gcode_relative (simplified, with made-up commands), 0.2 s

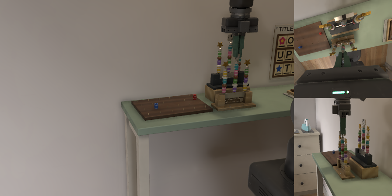R 452 41 1035, 0 0 -100, -8 -100 0, 4. Camera -578 574 1262, 93 -19 -33, -21 -98 -1

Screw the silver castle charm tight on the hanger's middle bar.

G91 G1 X0.5 Y0.0 Z-0.1 A0.0 B0.0 C-24.0 S0.0
